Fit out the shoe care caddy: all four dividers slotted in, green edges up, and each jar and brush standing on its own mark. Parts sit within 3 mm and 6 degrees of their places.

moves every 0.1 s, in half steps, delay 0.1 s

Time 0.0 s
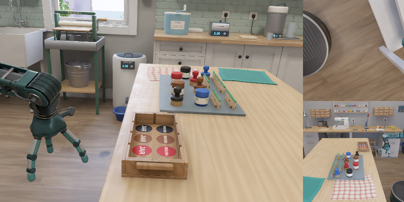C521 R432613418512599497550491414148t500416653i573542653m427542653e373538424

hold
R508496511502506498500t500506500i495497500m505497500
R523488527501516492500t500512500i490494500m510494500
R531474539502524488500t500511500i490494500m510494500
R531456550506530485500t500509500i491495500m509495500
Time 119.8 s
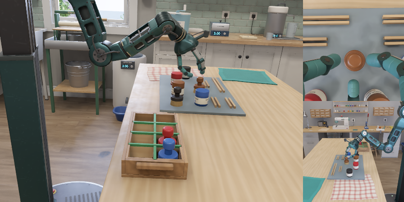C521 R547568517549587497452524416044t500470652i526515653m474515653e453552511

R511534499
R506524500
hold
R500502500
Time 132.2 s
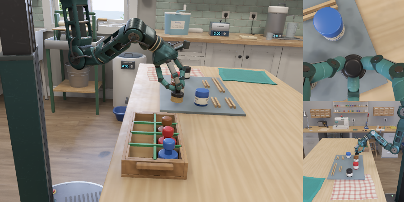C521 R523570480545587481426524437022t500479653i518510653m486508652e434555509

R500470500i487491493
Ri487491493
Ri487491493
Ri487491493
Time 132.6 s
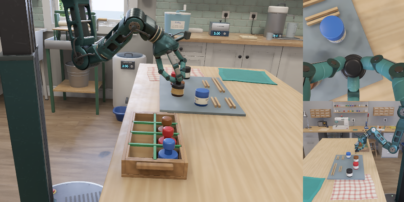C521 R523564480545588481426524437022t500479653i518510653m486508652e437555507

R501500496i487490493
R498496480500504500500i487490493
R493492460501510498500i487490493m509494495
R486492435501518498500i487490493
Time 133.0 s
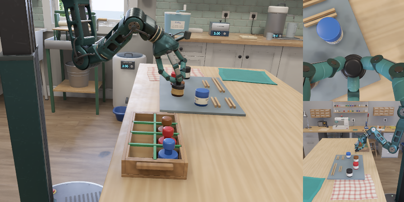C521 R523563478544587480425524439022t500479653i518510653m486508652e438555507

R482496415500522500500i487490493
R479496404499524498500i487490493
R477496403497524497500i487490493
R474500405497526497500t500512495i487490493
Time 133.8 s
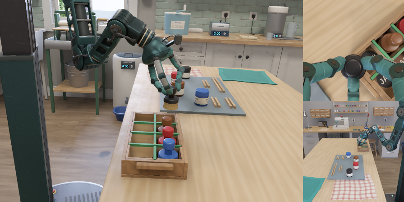C521 R513563439539585465410527467022t500479653i518510653m486508652e440553497

R484508456499512498500i488489493
R492504477i488489493
Ri488489494m509494496
Ri488489494m509494496
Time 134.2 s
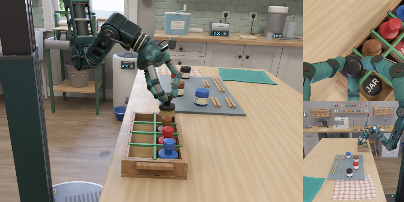C521 R510564430538584462408529473022t500479653i518510653m486508652e439553495

Ri488489494m509494496
Ri487489493m509494495
Ri487489493m509494495
R499502502499500502500i488489493m509494495
R496508505499502504500i488489493m508494496
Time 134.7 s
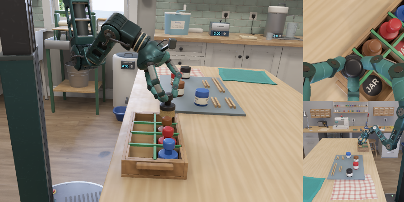C521 R510564430538584461408529473022t500479653i518510653m486508652e439553495

R496516505501502504500i488488493
R497526503i488488493
R499534502i488488493
R500538500i488488493
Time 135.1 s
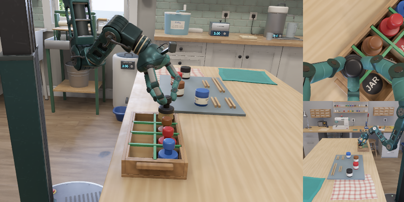C521 R510567431535585461407527474022t500479653i518510653m485508652e439553496

R500536500i488488493
R498532499i488488493m508495496
R498522501i488488493m508495496
R500510500i488488493m508495496
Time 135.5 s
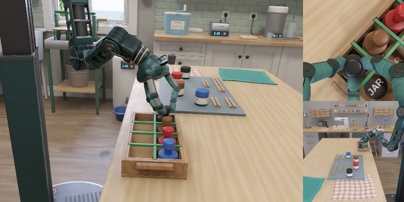C521 R509575431535585461407526474022t500479653i518510653m485508652e437554499

Ri488488493m508495496
Rt501513494i487487492m509494495
Rt501514494i486487492m510494495
Rt500507497i493493496m505497497
Rt500499500i500500501m500500501
Ri501500500m499501500
Rt500499500i501501500m498501500
Rt500498499i502501499
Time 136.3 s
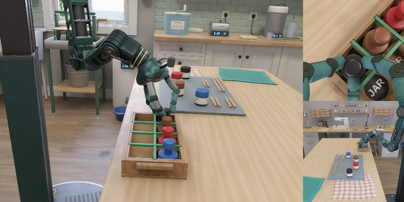C521 R509576431535585461407527474026t500477653i519511654m484509653e436554499

Rt500497500m497502500
Rt500495500i504503499m494504500
Rt500497500i503502500m493504500
Rt500499500m492505501
Rt500501500m492504501
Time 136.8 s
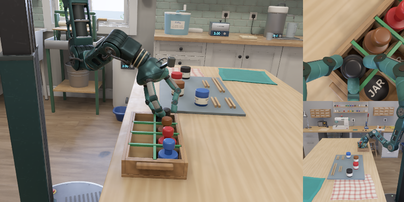C521 R509576431535585461407527474033t500473653i522513653m482511651e437554499

R497490503
R491472510m492504502
R504456522498496499500t500495500i505503500m491505501
R527452542498490499500t500489500i509505500m492505500
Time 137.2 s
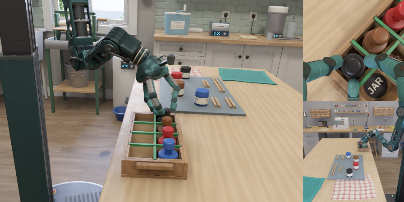C521 R509573432535585461407527474038t500474653i523513653m475514652e436554499

R549458559497482495500t500487500i511506500m492505500
R562470573494476486500
R566480580494474484500
R565486584498474487500
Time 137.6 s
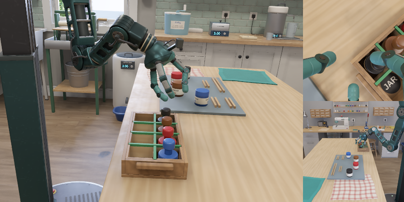C521 R516565441541583463411528465059t500462653i532518653m467519653e438554500

R565490584500476494500
R563496584502476499500
R559498576506478508500
R548502562510482522500
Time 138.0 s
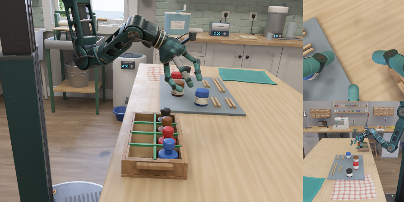C521 R530562459553579470421534449064t500460653i534520653m465520653e441554503

R538502549512486531500
R530502540512490535500
R527504535512492535500
R524504530512492535500
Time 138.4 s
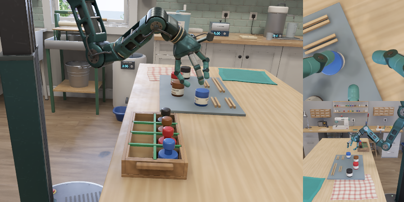C521 R540563474539591484422522441064t500460653i535520653m465520653e455550499

R522506530512492535500
R521506527512492535500
R520510525514494531500
R517512520511494526500
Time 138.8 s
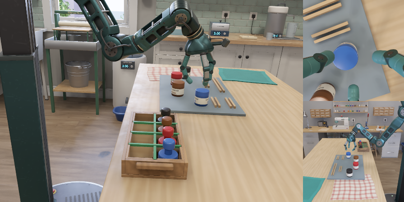C521 R545565480514599494422507438064t500460653i535520653m465520653e470542495

R511512514507496519500
R504504507503498509500
hold
hold
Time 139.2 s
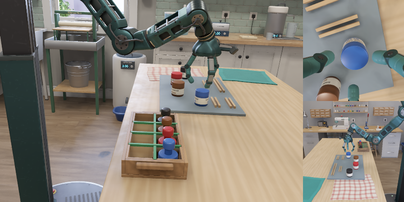C521 R547567484499600500423499436064t500460653i535520653m465520653e477536494

hold
R501520496
R504538495
R501544496
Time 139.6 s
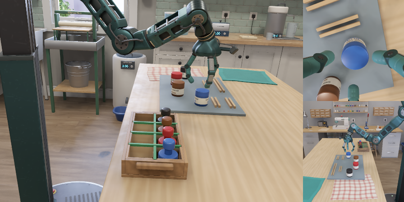C521 R547568483500600500423500436064t500460653i535520653m465520653e477536494

R501538498501500498500
R500524500
hold
R500500500
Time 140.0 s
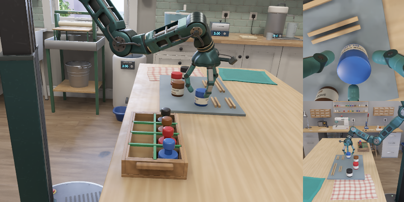C521 R547576483500600500423500436064t500460653i535520653m465520653e475538495

Rt500503500i497498500m503498500
Rt500505500i495497500m505497500
Rt500505500
Rt500505500i495497500m505497500
Rt500505500i495497500m505497500
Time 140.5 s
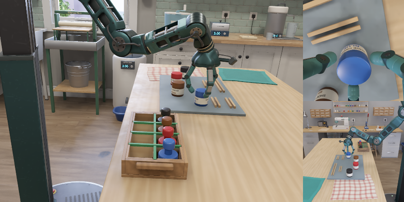C521 R547576483500600500423500436055t500464653i531518653m469518653e475538495

Rt500505500i495497500m505497500
Rt500505500i499499500m505497500
Rt500502499i496498498m503498498
Rt500507497i489494496m509495496
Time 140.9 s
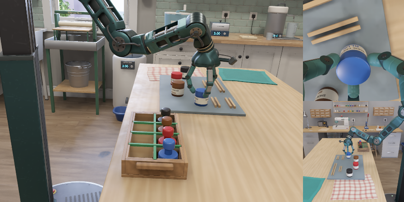C521 R547576483500600500423500436046t500469653i528516653m473516653e475538495

Rt500512495i483490492m515491493
R500496500t500514495i482490492m517490493
R500476500
R500454500i483490493
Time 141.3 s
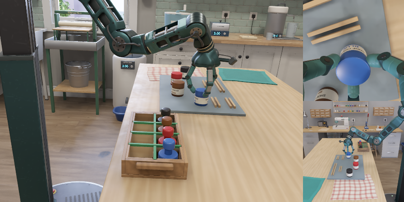C521 R547576483500600500423500436043t500470652i526515652m474515652e475538495

R500446500
R500450500
R500468500
hold
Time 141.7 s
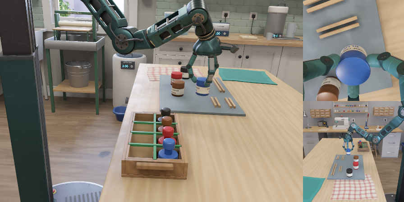C521 R547565483501600500423500436043t500470652i526515652m474515652e477536494

hold
hold
R496478486500506500500
R488460469500510500500
R477458439500520500500
